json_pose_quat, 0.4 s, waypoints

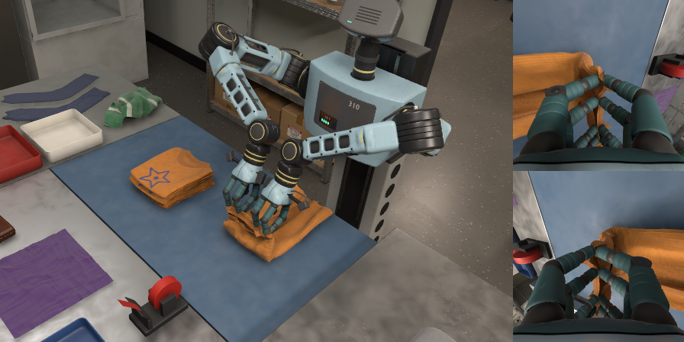R 471 -62 106, 43 3 -90, -90 0 -43, 0, tips 19 -11 128, 19 4 126, -19 7 128, -19 -8 129. L 472 45 106, 43 -3 -90, 90 -1 43, 0, tips 18 11 129, 19 -6 128, -19 -8 128, -19 8 129. Base. Camera 1194 650 994, -59 -53 -60, -70 71 7
{"right": {"position": [0.471, -0.062, 0.106], "rotation": [0.166, -0.690, 0.689, -0.146], "gripper": 0.000, "thumb": [0.019, -0.011, 0.128], "index": [0.019, 0.004, 0.126], "middle": [-0.019, 0.007, 0.128], "ring": [-0.019, -0.008, 0.129]}, "left": {"position": [0.472, 0.045, 0.106], "rotation": [0.167, 0.694, 0.685, 0.147], "gripper": 0.000, "thumb": [0.018, 0.011, 0.129], "index": [0.019, -0.006, 0.128], "middle": [-0.019, -0.008, 0.128], "ring": [-0.019, 0.008, 0.129]}, "base": [0.000, 0.000, 0.000]}

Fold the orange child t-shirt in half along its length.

{"right": {"position": [0.456, -0.062, 0.139], "rotation": [0.164, -0.690, 0.689, -0.146], "thumb": [0.019, 0.012, 0.115], "index": [0.019, -0.024, 0.105], "middle": [-0.019, -0.025, 0.104], "ring": [-0.019, 0.026, 0.103]}, "left": {"position": [0.457, 0.045, 0.139], "rotation": [0.166, 0.694, 0.685, 0.146], "thumb": [0.018, -0.014, 0.115], "index": [0.019, 0.026, 0.103], "middle": [-0.019, 0.025, 0.104], "ring": [-0.019, -0.027, 0.102]}}
